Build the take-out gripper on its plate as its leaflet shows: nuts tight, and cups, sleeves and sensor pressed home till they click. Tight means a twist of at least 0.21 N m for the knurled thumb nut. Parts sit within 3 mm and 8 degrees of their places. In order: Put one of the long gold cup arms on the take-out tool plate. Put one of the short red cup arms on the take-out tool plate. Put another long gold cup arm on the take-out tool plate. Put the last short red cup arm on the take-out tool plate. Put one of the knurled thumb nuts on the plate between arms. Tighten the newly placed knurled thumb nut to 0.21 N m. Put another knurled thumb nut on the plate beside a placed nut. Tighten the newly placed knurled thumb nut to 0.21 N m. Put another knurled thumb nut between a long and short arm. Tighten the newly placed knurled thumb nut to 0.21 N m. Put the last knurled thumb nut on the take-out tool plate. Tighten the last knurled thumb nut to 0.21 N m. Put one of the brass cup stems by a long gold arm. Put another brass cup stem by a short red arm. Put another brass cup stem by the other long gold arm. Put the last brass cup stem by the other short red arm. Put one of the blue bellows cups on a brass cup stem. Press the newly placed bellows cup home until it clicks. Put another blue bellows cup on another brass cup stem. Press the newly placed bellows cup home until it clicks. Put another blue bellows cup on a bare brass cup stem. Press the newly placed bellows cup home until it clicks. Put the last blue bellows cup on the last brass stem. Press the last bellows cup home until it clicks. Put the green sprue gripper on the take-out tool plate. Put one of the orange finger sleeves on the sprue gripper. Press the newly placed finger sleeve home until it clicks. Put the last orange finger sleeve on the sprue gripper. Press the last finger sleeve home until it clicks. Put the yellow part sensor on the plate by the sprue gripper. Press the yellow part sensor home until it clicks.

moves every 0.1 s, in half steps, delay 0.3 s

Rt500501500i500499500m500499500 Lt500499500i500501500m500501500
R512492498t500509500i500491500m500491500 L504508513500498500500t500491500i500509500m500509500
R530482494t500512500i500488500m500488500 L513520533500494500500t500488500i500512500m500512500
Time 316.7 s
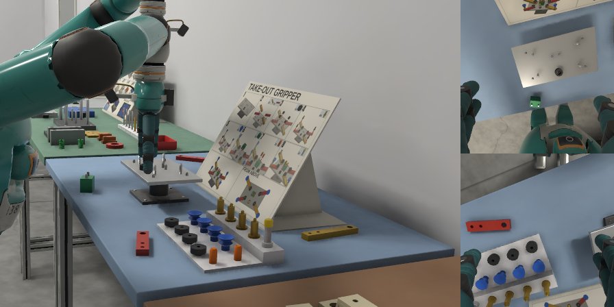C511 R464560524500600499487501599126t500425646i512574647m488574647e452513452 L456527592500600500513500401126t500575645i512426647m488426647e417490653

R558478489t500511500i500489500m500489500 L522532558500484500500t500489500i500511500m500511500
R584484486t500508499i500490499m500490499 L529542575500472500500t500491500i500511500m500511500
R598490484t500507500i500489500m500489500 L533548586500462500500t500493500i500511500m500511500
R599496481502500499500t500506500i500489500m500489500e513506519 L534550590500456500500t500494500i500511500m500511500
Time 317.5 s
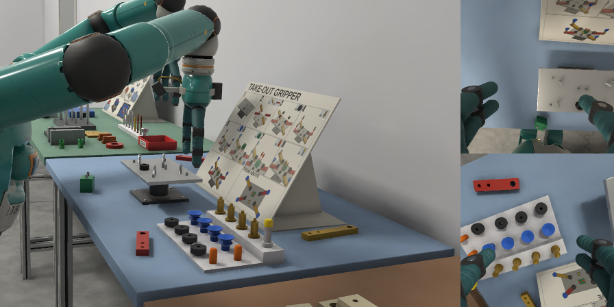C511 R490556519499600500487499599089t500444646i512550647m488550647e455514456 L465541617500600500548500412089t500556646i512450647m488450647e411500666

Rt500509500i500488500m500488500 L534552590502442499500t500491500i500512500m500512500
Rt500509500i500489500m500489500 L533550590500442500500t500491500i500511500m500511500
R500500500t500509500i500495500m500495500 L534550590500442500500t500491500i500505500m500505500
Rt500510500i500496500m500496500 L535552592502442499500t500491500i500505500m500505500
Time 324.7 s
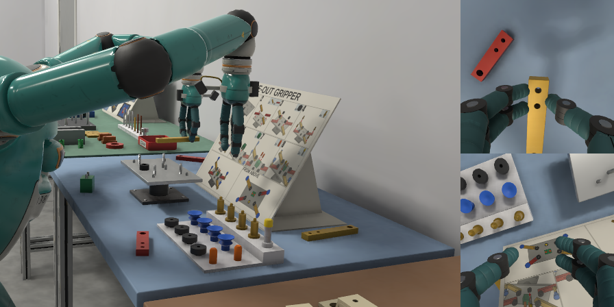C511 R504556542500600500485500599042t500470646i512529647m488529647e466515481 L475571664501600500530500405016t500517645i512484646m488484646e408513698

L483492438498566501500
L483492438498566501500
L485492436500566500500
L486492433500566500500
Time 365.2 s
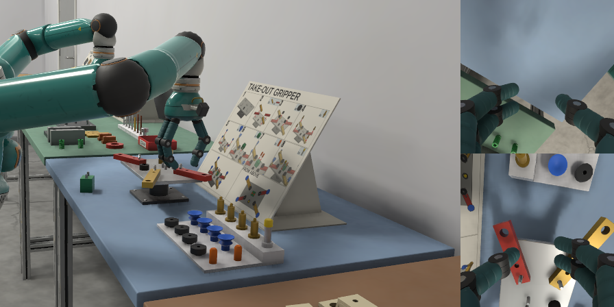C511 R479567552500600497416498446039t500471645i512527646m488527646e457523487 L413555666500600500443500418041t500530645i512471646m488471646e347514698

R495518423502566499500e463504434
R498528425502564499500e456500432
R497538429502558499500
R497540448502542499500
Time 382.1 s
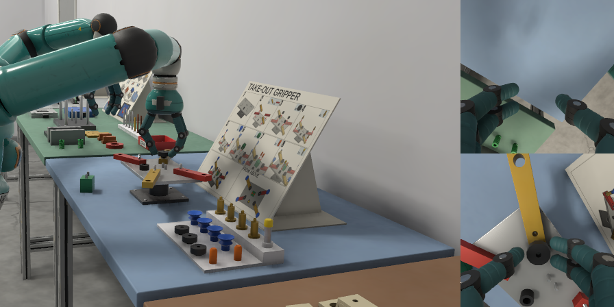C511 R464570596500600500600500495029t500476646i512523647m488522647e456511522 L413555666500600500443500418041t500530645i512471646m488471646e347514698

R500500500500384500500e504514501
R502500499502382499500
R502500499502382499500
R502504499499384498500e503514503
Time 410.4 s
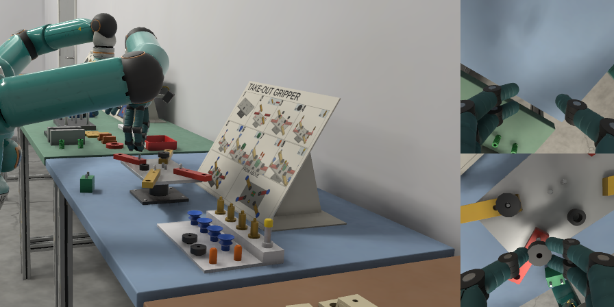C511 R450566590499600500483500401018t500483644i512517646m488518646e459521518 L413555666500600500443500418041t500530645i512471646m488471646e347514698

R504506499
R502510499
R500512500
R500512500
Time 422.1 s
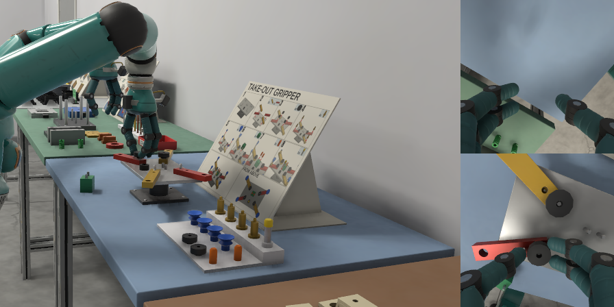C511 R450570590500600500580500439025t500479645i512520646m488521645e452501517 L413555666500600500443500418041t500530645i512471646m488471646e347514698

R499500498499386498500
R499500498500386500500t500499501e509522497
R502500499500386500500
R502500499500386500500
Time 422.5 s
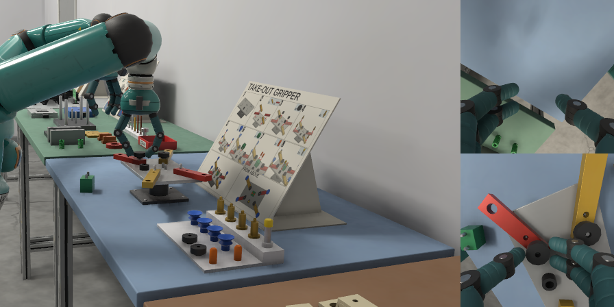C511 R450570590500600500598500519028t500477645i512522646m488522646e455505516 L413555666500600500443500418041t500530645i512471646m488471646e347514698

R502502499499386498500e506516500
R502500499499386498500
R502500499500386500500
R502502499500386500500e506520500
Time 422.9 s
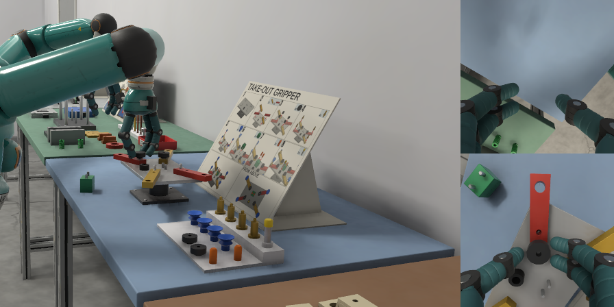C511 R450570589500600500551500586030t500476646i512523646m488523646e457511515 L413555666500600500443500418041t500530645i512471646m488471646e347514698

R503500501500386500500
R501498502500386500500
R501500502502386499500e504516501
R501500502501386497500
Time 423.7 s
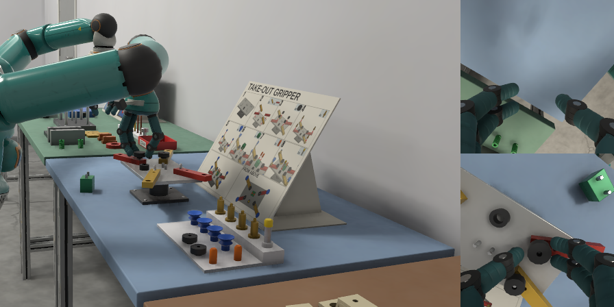C511 R451570589500600500409500542030t500476646i512523646m488523646e459518516 L413555666500600500443500418041t500530645i512471646m488471646e347514698

R498498501501386497500e502510506
R498500501500386500500t500505500i500497501m500497501
R499500503500386500500t500506500i500490501m500490501
R498502501500394500500t500506500i500490500m500495500e501508504
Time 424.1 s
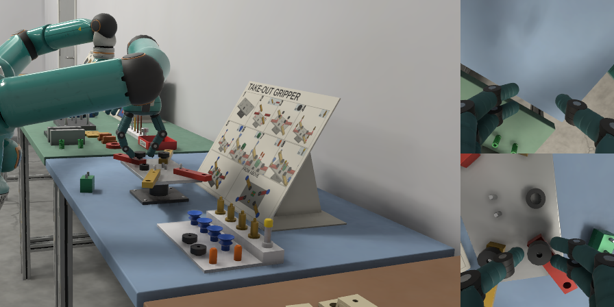C511 R451570590500600500408500460030t500476646i512523646m488523646e460522517 L413555666500600500443500418041t500530645i512471646m488471646e347514698

R500500500500436500500t500506500i500494500m500494500
R500500500500488500500t500505498i500497498m500497498
R502500499500548500500t500513494i500491496m500491496
R502500499500592500500t500520490i500485493m500485493
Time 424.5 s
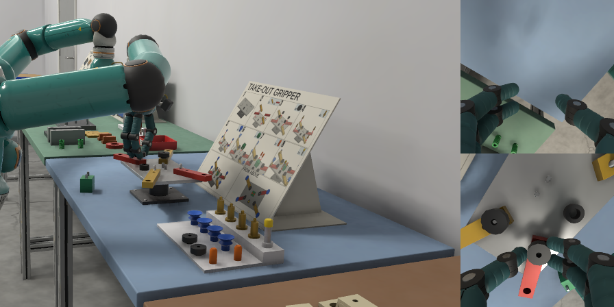C511 R451570590500600500466500406020t500480646i512518648m488517647e460525518 L413555666500600500443500418041t500530645i512471646m488471646e347514698

R502498499500612500500t500521491i500484494m500484494
R501498497500616500500t500520491i500484494m500484494e498482494
R501498497500618500500
R501498497498618501500
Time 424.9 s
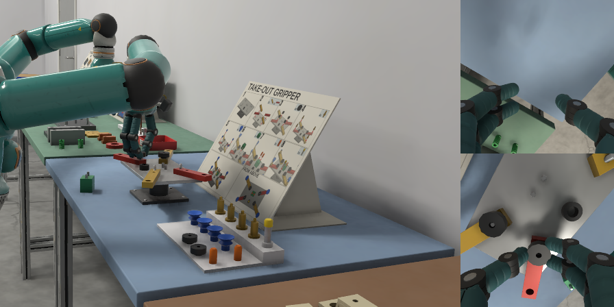C511 R451570590500600500444500417017t500483645i512517647m488517646e460524517 L413555666500600500443500418041t500530645i512471646m488471646e347514698

R501498497499618503500e495478497
R499498498500616500500
R499498498500616500500
R499498498500618500500
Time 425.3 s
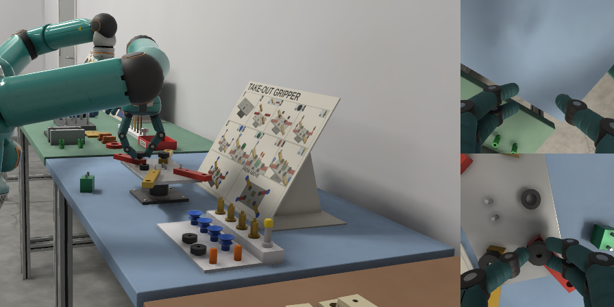C511 R451570590500600500401500488017t500483645i512517646m488517646e460521517 L413555666500600500443500418041t500530645i512471646m488471646e347514698

R499498498500618500500e494476494
R500498500500616500500
R500498500501616502500
R500498500501618502500
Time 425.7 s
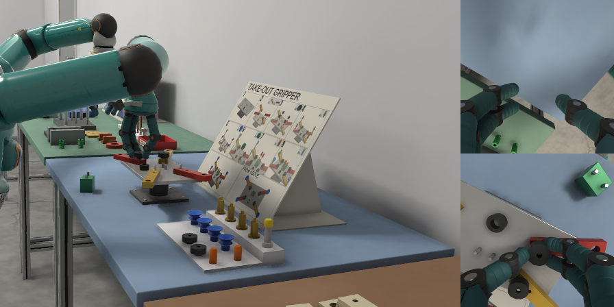C511 R451570589500600500434500575017t500483645i512517647m488517646e458516515 L413555666500600500443500418041t500530645i512471646m488471646e347513698

R498498501500618500500e492476501
R498496501500616500500
R501496502501616502500
R501498502501616502500e490474501
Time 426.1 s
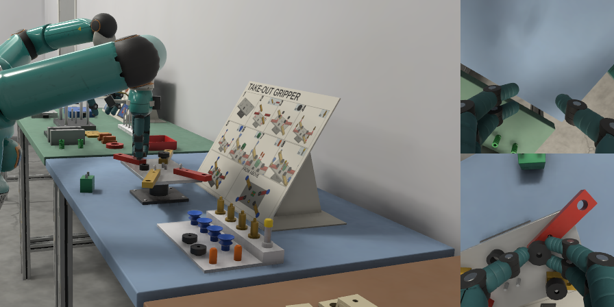C511 R451570589500600500503500600017t500483645i512517647m488516646e458514515 L413555666500600500443500418041t500530645i512471646m488471646e347513698

R501496502500618500500
R501496502500618500500
R501498502501618502500e489476506
R501496502501616502500
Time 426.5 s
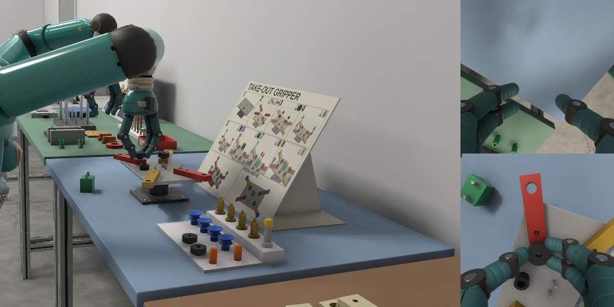C511 R450570589500600500578500563017t500483645i512516647m488516646e456509515 L413555666500600500443500418041t500530645i512471646m488471646e347514698

R501496502500616500500
R501496502500618500500e487474504
R503496501500618500500
R503496501500608500500t500515494i500488496m500488496
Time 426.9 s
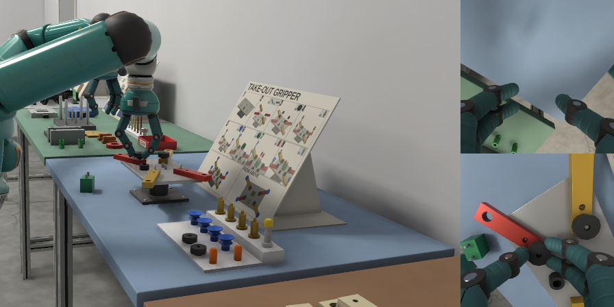C511 R450570590500600500598500482017t500483645i512516647m488516646e454504516 L413555666500600500443500418041t500530645i512471646m488471646e347514698

R503496501500564500500t500505498i500496499m500496499e490482501
Rt500499500i500501500m500501500
R500496500500500500500t500498500i500502500m500502500
Rt500497500i500503500m500503500
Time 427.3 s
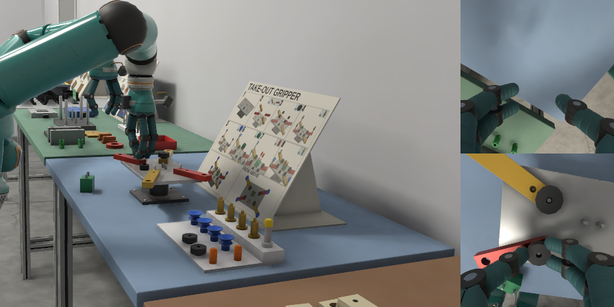C511 R450570590500600500552500415017t500483645i512516647m488516646e451499517 L413555666500600500443500418041t500530645i512471646m488471646e347514698

Rt500496499i500504499m500504499
Rt500496499i500505499m500504499
Rt500497500i500503500
R500502500500492500500m500502500
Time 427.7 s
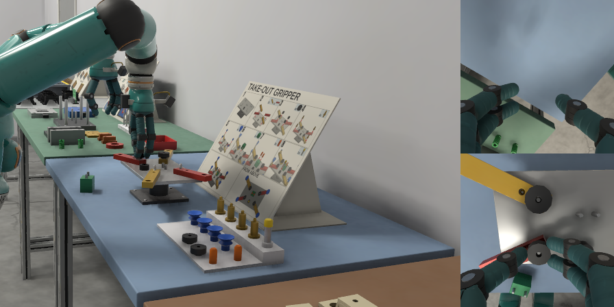C511 R451570590500600500545500410023t500479646i512519647m488520647e451498517 L413555666500600500443500418041t500530645i512471646m488471646e347514698

R498502501500452500500
R497502499500410500500
R499500498500388500500e513522494
R499500498500384500500
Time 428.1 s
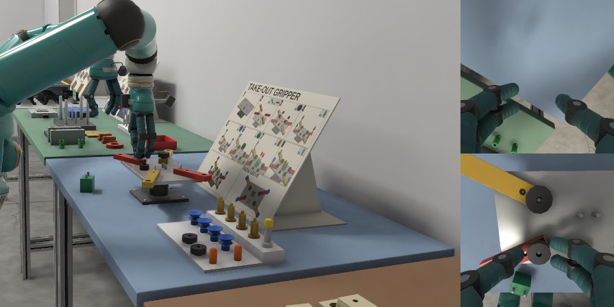C511 R451570590500600500550500413030t500476645i512523647m488523646e451499517 L413555666500600500443500418041t500530645i512471646m488471646e347514698

R499500498500384500500
R499502498500384500500e511524494
R501500497501384497500
R499500498499382498500
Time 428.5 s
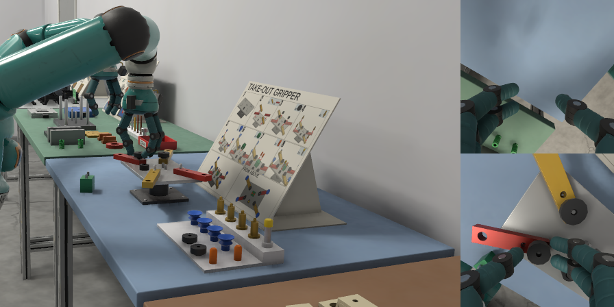C511 R450570590500600500594500467030t500476645i512523647m488523646e453503516 L413555666500600500443500418041t500530645i512471646m488471646e347513698

R501500497500382500500e508520499
R502500499500384500500
R502500499500384500500
R502502499500384500500e507520502
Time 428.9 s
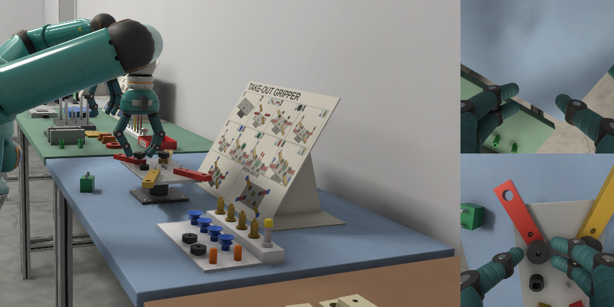C511 R450570589500600500581500559030t500476645i512523647m488523646e456509515 L413555666500600500443500418041t500530645i512471646m488471646e347514698

R502500499500384500500
R502498499501384497500
R500500500501384497500e506518498
R501500502500382500500
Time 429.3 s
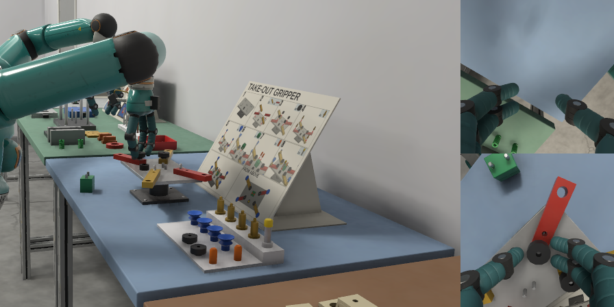C511 R451570589499600500519500598030t500476645i512523647m488523646e457513515 L413555666500600500443500418041t500530645i512471646m488471646e347514698

R503502501500384500500e504514505
R503502501500384500500
R501500502499384498500
R499500503501384497500
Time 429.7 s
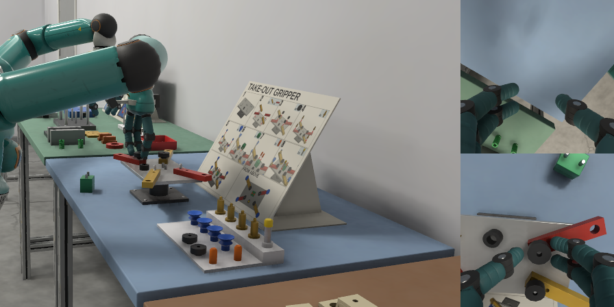C511 R451570589500600500438500579030t500476645i512523647m488523646e459517516 L413555666500600500443500418041t500530645i512471646m488471646e347514698

R499500503502384499500e503514501
R501500502500382500500
R500500500499382498500
R498500501499384498500t500504500i500495500m500497500e502512506
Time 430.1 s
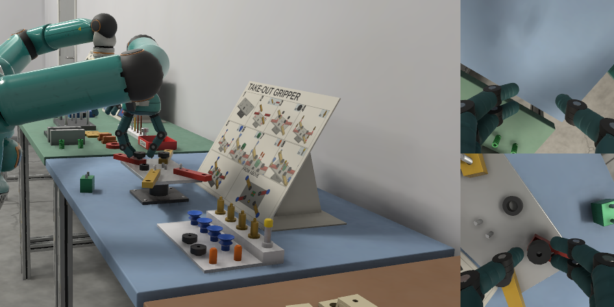C511 R451570590500600500400500505030t500476645i512523647m488523646e460521517 L413555666500600500443500418041t500530645i512471646m488471646e347513698

R498500501500384500500t500510500m500490500
R498500501502392499500t500505500i500494500
R498500501502434499500t500499500i500494500m500496500
R500500500500488500500t500504499i500496499e499494503
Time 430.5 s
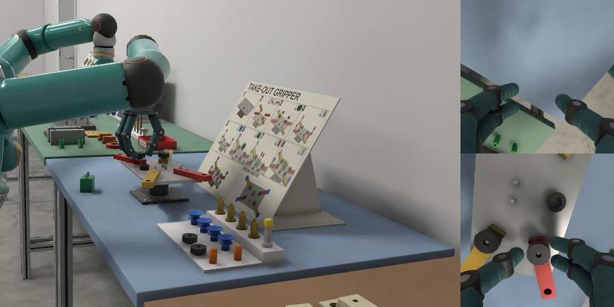C511 R451570590500600500439500420027t500478645i512521647m488522646e460524518 L413555666500600500443500418041t500530645i512471646m488471646e347514698

R503500501500548500500t500513495i500491496m500494497
R503500501500594500500t500520492i500486494m500487495
R502500499500612500500t500515494i500488495m500488495e497484499
R501500497498616501500t500515494i500487495m500488495
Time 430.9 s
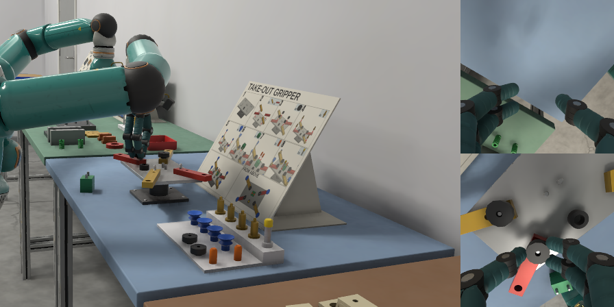C511 R450570590500600500473500404021t500480646i512518647m488517647e460525518 L413555666500600500443500418041t500530645i512471646m488471646e347513698

R501498497499618503500t500517493i500486495m500486495
R501498497501618502500t500519491i500484494m500485494e496484495
R501498497500616500500t500520491m500484494
R499498498500616500500e496480493
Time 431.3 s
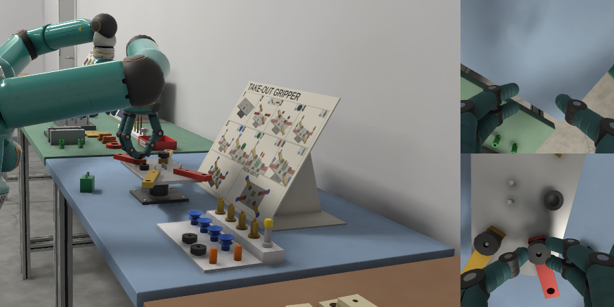C511 R451570590500600500414500448017t500483645i512517646m488516646e460523517 L413555666500600500443500418041t500530645i512471646m488471646e347514698

R499498498500618500500
R499498498498616501500
R499498498499616503500e494478496
R497498499501618502500
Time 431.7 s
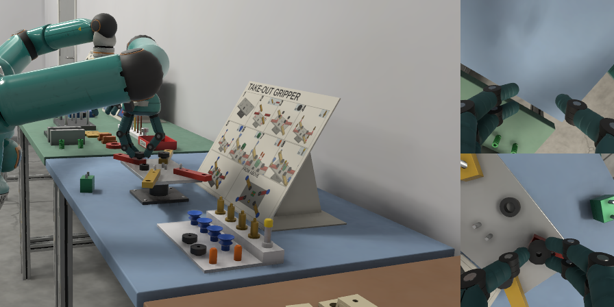C511 R451570590500600500405500531017t500483645i512517646m488516646e459519516 L413555666500600500443500418041t500530645i512471646m488471646e347514698

R497498499500618500500
R497498499500616500500e493478498
R498498501500616500500
R498498501501618502500
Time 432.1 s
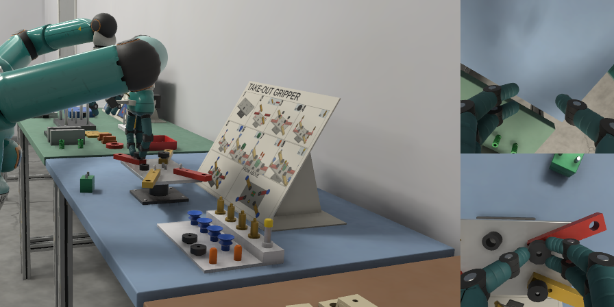C511 R451570589500600500462500593017t500483645i512517646m488516646e458515515 L413555666500600500443500418041t500530645i512471646m488471646e347514698

R498498501501616502500e492478501
R499498503500616500500
R499498503500618500500
R499498503501618502500e490476501
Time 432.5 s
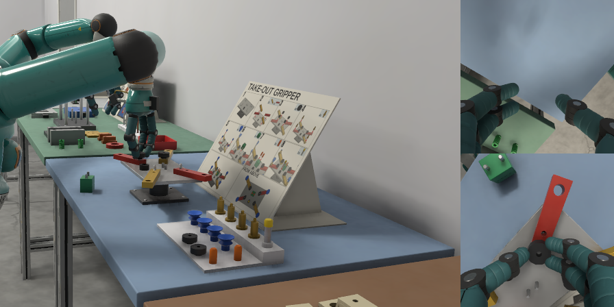C511 R450570589500600500545500589017t500483645i512517646m488516646e457511515 L413555666500600500443500418041t500530645i512471646m488471646e347514698

R499498503501616502500
R501498504500616500500
R501498504500616500500e487474506
R501498504500616500500
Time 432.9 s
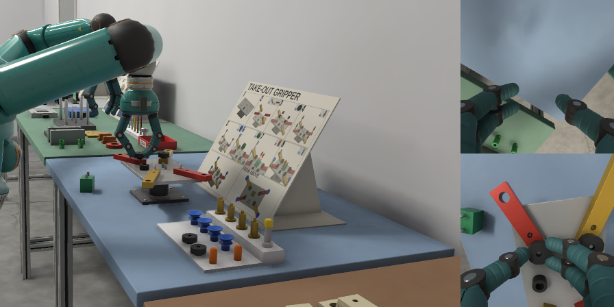C511 R450570589500600500597500523017t500483645i512517646m488516646e455506515 L413555666500600500443500418041t500530645i512471646m488471646e347514698

R501498504501618502500
R503498501501610502500t500515494i500488496m500488496e486474503
R503496501500566500500t500505499i500496499m500496499
R501496502t500499500i500501500m500501500
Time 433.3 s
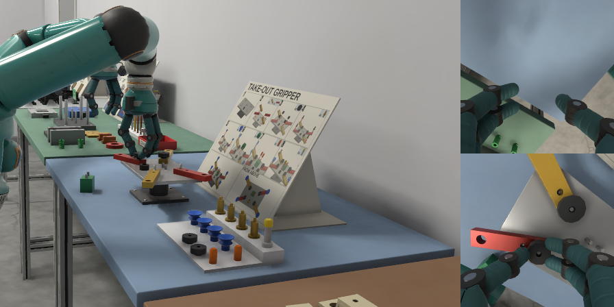C511 R450570590500600500575500434017t500483645i512517646m488516646e452500517 L413555666500600500443500418041t500530645i512471646m488471646e347514698

R501498502500500500500t500498500i500502500m500502500
Rt500497499i500503499m500503499
R500498500t500496499i500503499m500503499
Rt500497500
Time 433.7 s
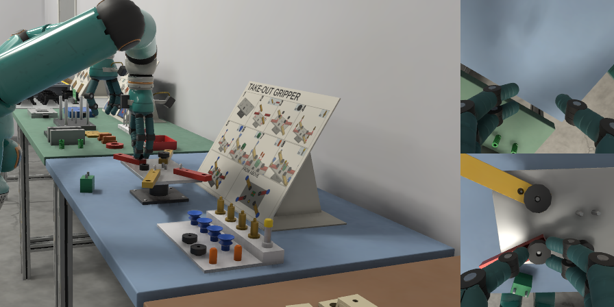C511 R450570590500600500543500410020t500481646i512519647m488518647e451498517 L413555666500600500443500418041t500530645i512471646m488471646e347514698

Ri500502500m500502500
hold
R500502500500474500500t500499500
R499502498500428500500m500501500
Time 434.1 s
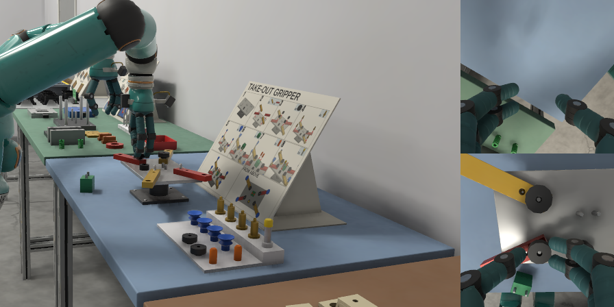C511 R450570590500600500544500410027t500478645i512522646m488521646e451498517 L413555666500600500443500418041t500530645i512471646m488471646e347514698

R499502498500396500500
R499500498500386500500e511520494
R499500498502384499500
R499500498501382497500
